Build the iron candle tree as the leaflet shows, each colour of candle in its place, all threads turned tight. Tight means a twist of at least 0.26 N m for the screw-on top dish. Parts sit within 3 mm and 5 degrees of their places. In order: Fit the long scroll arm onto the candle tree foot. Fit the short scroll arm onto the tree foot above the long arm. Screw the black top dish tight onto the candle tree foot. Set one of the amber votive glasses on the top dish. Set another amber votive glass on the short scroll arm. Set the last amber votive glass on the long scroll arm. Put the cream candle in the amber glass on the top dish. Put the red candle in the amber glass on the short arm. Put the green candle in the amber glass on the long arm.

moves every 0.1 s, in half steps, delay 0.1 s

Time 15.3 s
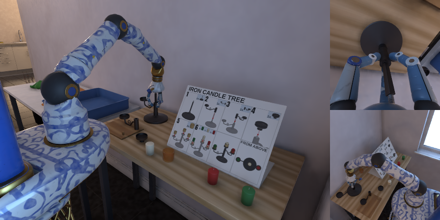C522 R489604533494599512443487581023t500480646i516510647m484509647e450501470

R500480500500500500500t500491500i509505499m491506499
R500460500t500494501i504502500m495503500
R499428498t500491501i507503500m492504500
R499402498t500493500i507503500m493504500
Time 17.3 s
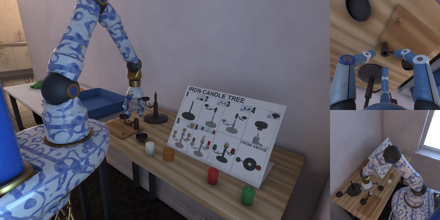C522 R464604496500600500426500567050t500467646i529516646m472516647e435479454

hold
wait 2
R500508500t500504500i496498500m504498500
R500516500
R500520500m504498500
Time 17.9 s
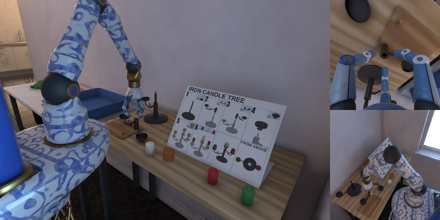C522 R464605496500600500426500567049t500468646i528516646m472516647e435479455

R500520500t500504500i496498500m504497500
R500520500500498500500i496498500m504497500
R500520500t500504500i496498500m504497500
R500520500t500504500i496498500m504498500
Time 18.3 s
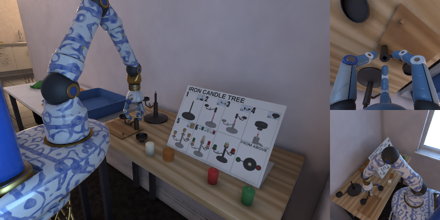C522 R464609496500600500426500567038t500473646i523514646m477513647e437481457

R499520498i496498500m504498500
R499518498t500504500i496498500m504498500
R500514500t500504500i496498500m504498500
R500508500i496498500m504498500
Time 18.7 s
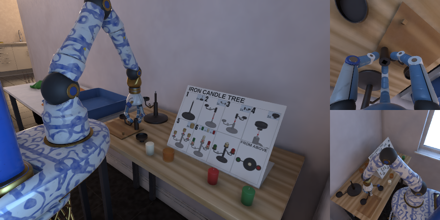C522 R464613495500600500425500566028t500477646i519511646m482511647e438483459

Rt500504500i496497500m504498500
Rt500499500i500499500m504497500
Rt500510496i487492493m513492493
Rt500521489i474485482m526485481
Rt500525486i469483477m530483476
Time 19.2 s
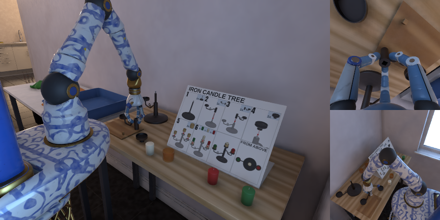C522 R464613496500600500425500566021t500480646i516509647m485508647e438483459

hold
Rt500524486i470483477m530483476
R500498500501500502500t500524486i469482476m530482475
R502488499504500507500t500525485i469482475m531482474
R502476499508500509500i468481475
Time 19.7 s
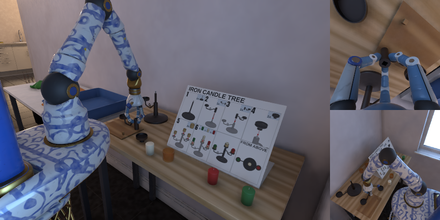C522 R464613496500600500425500566018t500482645i515509646m486508646e439483459

R502468499507500507500t500526484i467480472m533480471
R499460498503502505500
R498444501501516502500
R501430502501532502500
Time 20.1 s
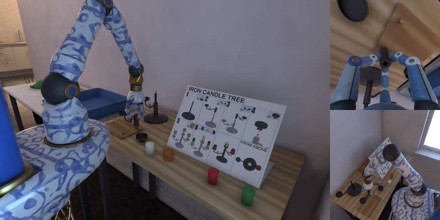C522 R464607495495600504426493567018t500482645i515509646m486508646e440480453

R501430502501552502500
R502438503500570500500
R502446506500578500500
R502452506498578501500
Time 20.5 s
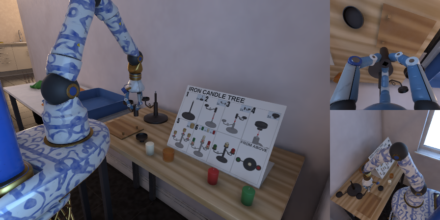C522 R464593496497600506454493589018t500482645i515509646m486508646e433473446

R503454508499578503500
R504456509501578502500
R506456513500578500500
R507456515500576500500e475494495
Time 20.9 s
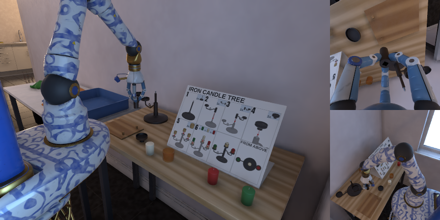C522 R465583498500600507510493599018t500482645i515509646m486508646e427470442

R509460521500578500500
R511462524500578500500
R516466528500578500500t500525485
R517472530502578499500
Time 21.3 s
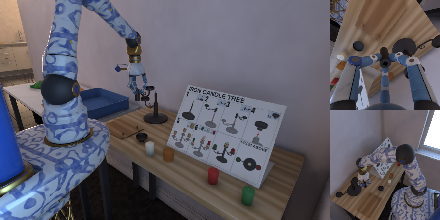C522 R467574502503600505562494578018t500482645i515509646m486508646e423470443

R519478533501578497500
R523480535499578498500
R524484537500578500500
R525488539502578499500
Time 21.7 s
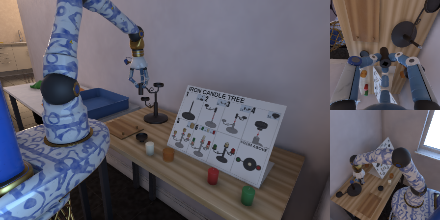C522 R471568508506600501594494532018t500482645i515509646m486508646e421473449

R527490538501578497500
R527492538501578497500
R528492539502578499500
R528492539500578500500
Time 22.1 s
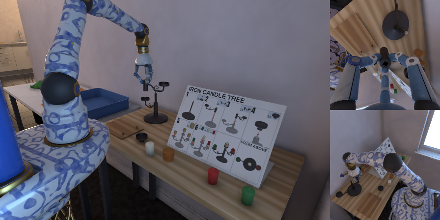C522 R477566516506600498597494475018t500482645i515509646m486508646e421480459

R532492542500576500500
R535492547499574498500
R535492547501558497500
R530492543501538497500
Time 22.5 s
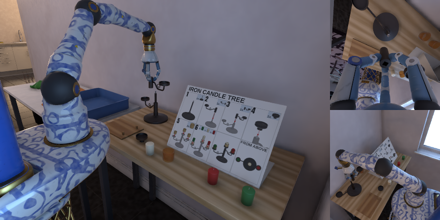C522 R484564525504600495569494428018t500482645i515509646m486508646e426490470

R521494529502518499500
R513498516500506500500
R505500508
hold
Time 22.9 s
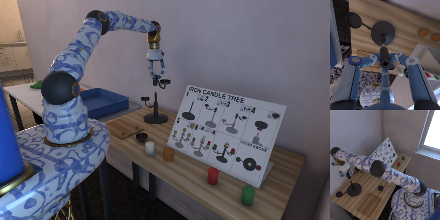C522 R489563532503600494554494416018t500482645i515509646m486508646e431497475

R501500502
hold
Rt500524486i466480471m533480470
hold
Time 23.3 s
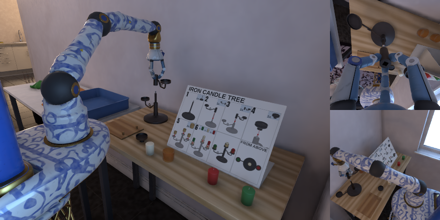C522 R489563533503600494554494416018t500482645i515509646m486508646e432498476

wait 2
R498512497498504497500
R497526495497506495500
R495534496495504496500e486512511
R496534498495504496500
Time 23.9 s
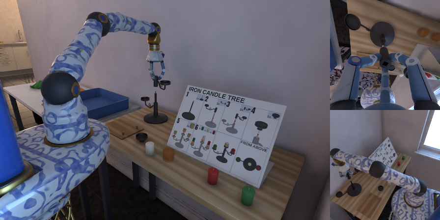C522 R489565532504600493552492415018t500482645i515509646m486508646e431498476

R497534499
R499534498
R500534500
R499534498
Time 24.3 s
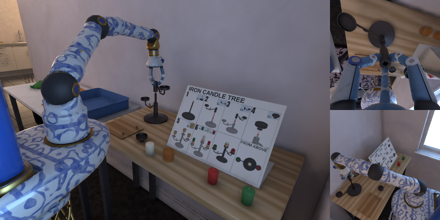C522 R489573532506599491551490414018t500482645i515509646m486508646e429501479

R499540498
R499544498
R499546498
R500542500
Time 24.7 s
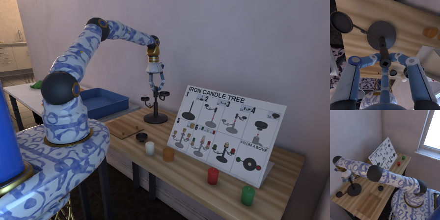C522 R489581532506599491551490414018t500482645i515509646m486508646e429504480

R499532498
R499522498
R499512498
R500508500
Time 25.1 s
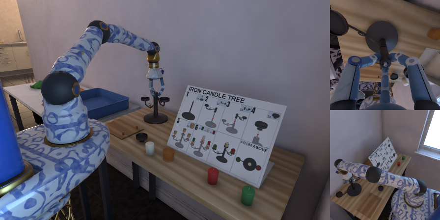C522 R488589532506599491551490414018t500482645i515509646m486508646e429506482

hold
hold
R499502498500500500500t500518491i473484480m527484479
Rt500506498i490494495m510494495
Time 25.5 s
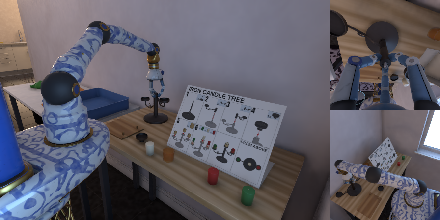C522 R489589532506599492551490415018t500482645i515509646m486508646e429506482

Rt500499500i501500500m499500500
R500502500t500499500i501501500m499501500
R500500500t500499500i501501500m499501500
R500496500t500498500i501501500m499501500
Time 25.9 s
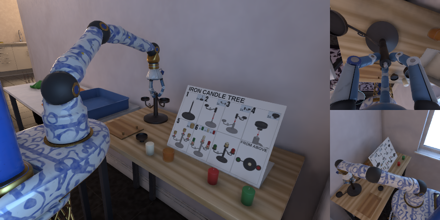C522 R488589532506600492551490414023t500480645i517511646m484510647e429506482

R500482500t500494500i506503500m494503500
R499466498t500496500i503501499m495502499
R498450497t500492501i507503500m492504500
R497444492500496500500t500488501i510505500m489506500
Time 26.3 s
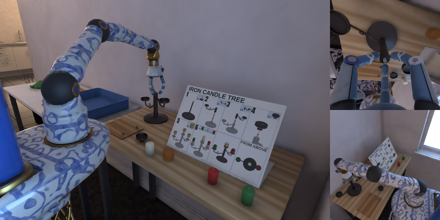C522 R488584532506599492551490415032t500475645i521512646m480512646e429505481

R495446477500488500500t500483501i514508501m486508501
R490452459501476502500t500482500i516509500m484509500
R485464440501458502500t500489500
R483480425501442502500t500495500
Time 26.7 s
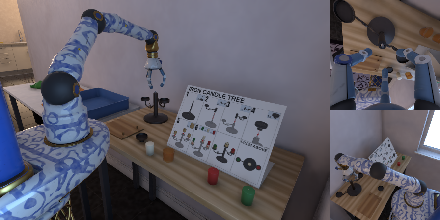C522 R487573526506600494562491422068t500456646i536520647m464520647e427496475

R485498422501434502500
R485512422499430503500e489444438
R486524426499428503500
R486534430499428503500
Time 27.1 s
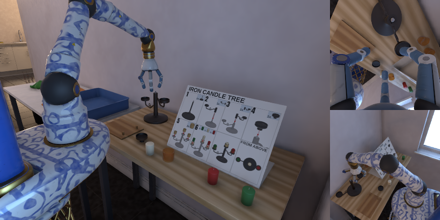C522 R484573510507600498591493460076t500454646i540523646m460523647e423482462

R488540434499428503500
R489544435499428503500
R490548440499428503500
R489552443498428504500
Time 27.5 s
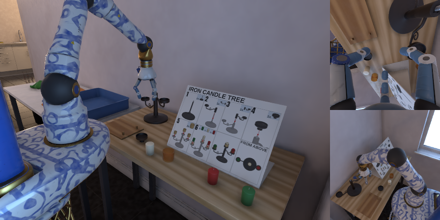C522 R481581496505600502599495512076t500454646i540523646m460523647e425475452

R490554444498430504500
R489558445498428504500
R489558445498428501500
R487558447498428501500
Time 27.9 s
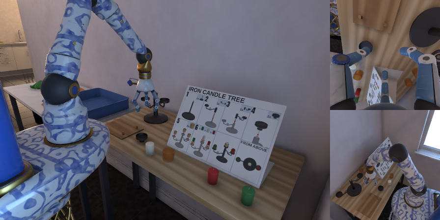C522 R478593485502600502580498560076t500454646i540523646m460523647e431474448

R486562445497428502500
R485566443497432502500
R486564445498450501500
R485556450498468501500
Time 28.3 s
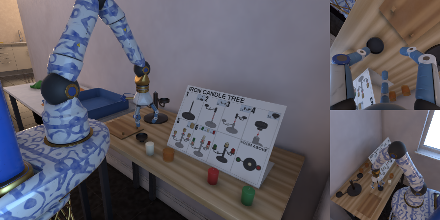C522 R475606473500600501541500591076t500454646i540523646m460523647e438475447

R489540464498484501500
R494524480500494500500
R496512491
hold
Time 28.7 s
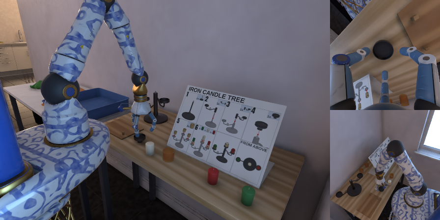C522 R473613466499600500531500595076t500454646i540523646m460523647e444478447

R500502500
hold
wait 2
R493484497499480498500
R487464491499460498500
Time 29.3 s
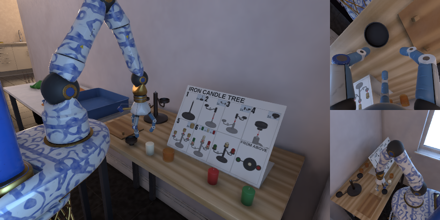C522 R473613466499600500531500595076t500454646i540523646m460523647e445478447

R484454489500450500500
R485458491500452500500
R491474494500468500500
hold
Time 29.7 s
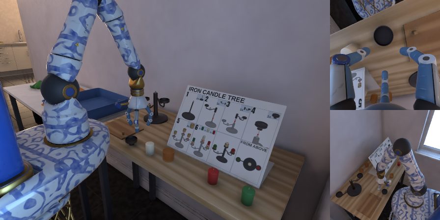C522 R470604465500600500499500600076t500454646i540523646m460523647e439472439

hold
hold
B500498504
B498491517
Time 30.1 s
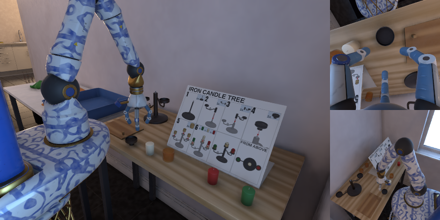C522 R470603464500600500494500600076t500454646i540523646m460523647e438471438

B495482533
B492473549
B491467560
B490463567
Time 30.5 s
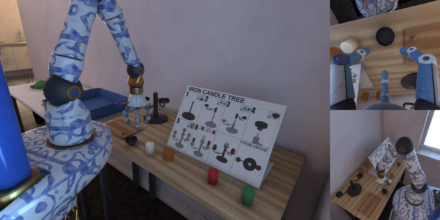C522 R470603465500600500485500599076t500454646i540523646m460523647e440471436

B490462567
B490465562
B492472553
B494479540
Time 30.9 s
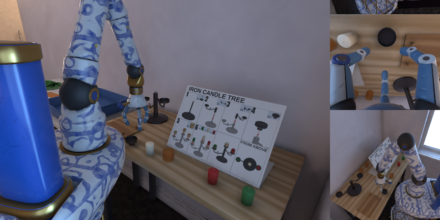C522 R468603465500600500467500594076t500454646i540523646m460523647e442470429

R496502501 B497487522
hold
hold
hold
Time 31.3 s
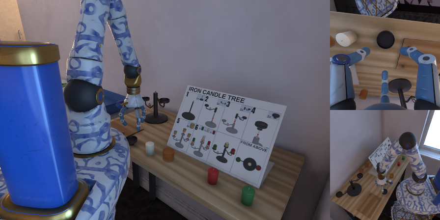C522 R466603465500600500460500591076t500454646i540523646m460523647e443470427

hold
hold
hold
R492510492500484500500
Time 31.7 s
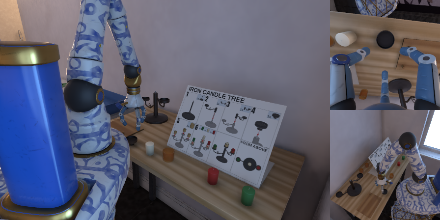C522 R466603465500600500460500592076t500454646i540523646m460523647e443470427

R489522486500464500500
R486528483500448500500
R484528483500440500500
R484526483500434500500
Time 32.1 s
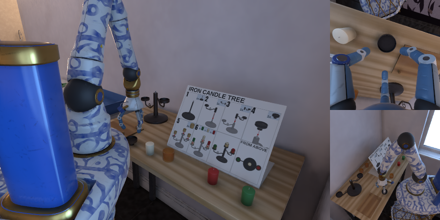C522 R465607463500600500440500580076t500454646i540523646m460523647e445471428

R486526485500438498500
R487522487500456498500
R488518490500476500500
hold
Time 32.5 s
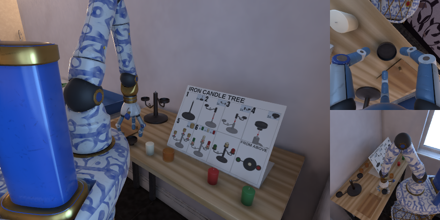C522 R463612460500600500413500548076t500454646i540523646m460523647e448473432

R495504497
hold
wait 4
R495502495
hold
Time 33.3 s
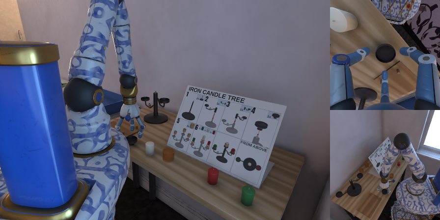C522 R462613459499600500411500545076t500454646i540523646m460523647e449473432

hold
hold
R494510499t500505500i496498500m504498500
R492518500502500498500
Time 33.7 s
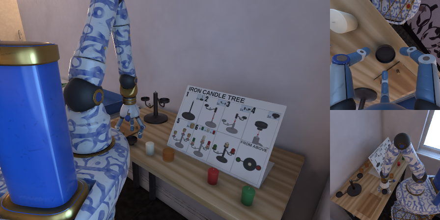C522 R462613459499600500411500545076t500454646i540523646m460523647e449473432

R494522499t500505500i496498500m504498500
R493524497t500505500i496498500m504498500
R496524499t500505500i496498500m504498500
R496522499t500505500i496498500m504498500
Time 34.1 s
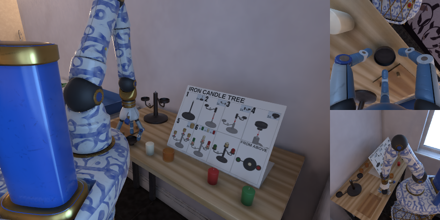C522 R462617459500600500411500545067t500459647i536521646m464521647e449476437

R496518499t500505500i496498500m504497500
R496516499t500505500i496498500m504497500
Rt500502500i496498500m504497500
Rt500499500i496498500m500501500
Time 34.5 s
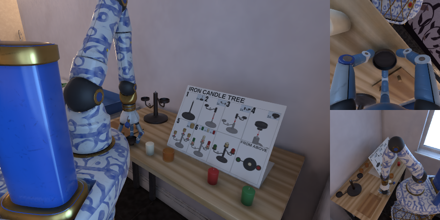C522 R462621459500600500411500545056t500465647i532518646m468518647e450478441

Ri496498500m499501500
Rt500506499i496497499m506497498
Rt500511497i491494497m513492496
Rt500515496i485491494m518490494
R495500497t500513496
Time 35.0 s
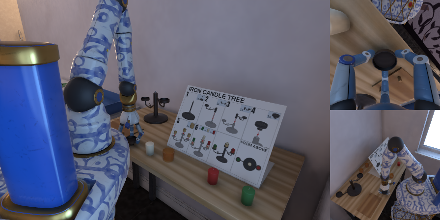C522 R462621459500600500411500545052t500466646i529517646m470518646e450479441

R495490497m516491495
R496474501
R498458509500498500500m515490495
R502444520500494500500
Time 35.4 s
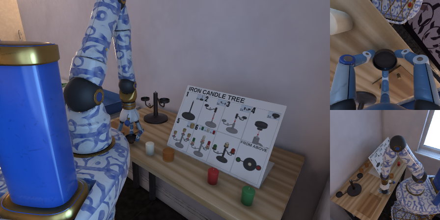C522 R462617459500600500411500545052t500466646i529516646m470518646e449477438

R511434543500484500500
R518428564500472498500
R527426584500460498500
R532426597500452500500
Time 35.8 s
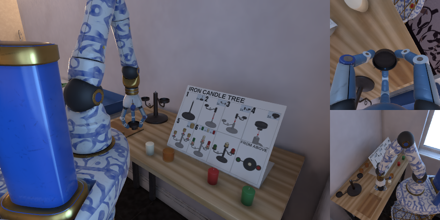C522 R465603470501600500405501531052t500466646i529516646m470518646e448471427

R533430603500448500500
R534436605500446500500
R534438605500446500500e539534549
R536438607502446500500
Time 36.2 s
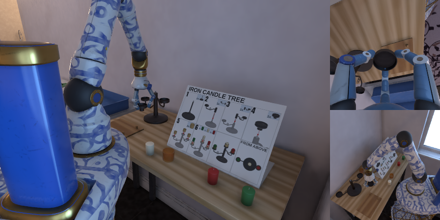C522 R474588492500600499400500493052t500466646i529516646m470518646e451472429

R534440607502448500500
R534442605502450500500
R535444603502454500500
R532448597502462500500i485493495
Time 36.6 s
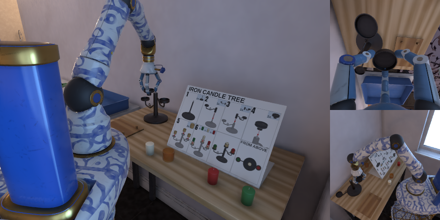C522 R482575515500600499410500457052t500466646i529516646m470518646e457479438

R525458576502474500500
R516470554504486499500
R507482533
R502490518
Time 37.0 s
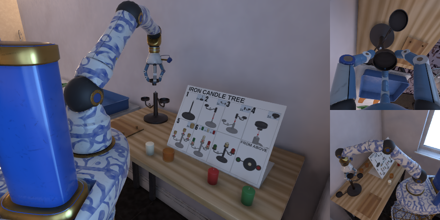C522 R488566530500600500418500442052t500466646i528517646m470518646e462490449

R499496506
R498498500
hold
hold
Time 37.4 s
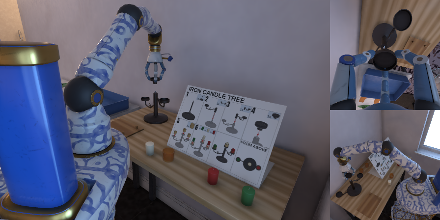C522 R489565532500600500418500442052t500466646i528517646m470518646e462492451

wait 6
R495500495i486492495m516491495
hold
hold
hold
R497518497
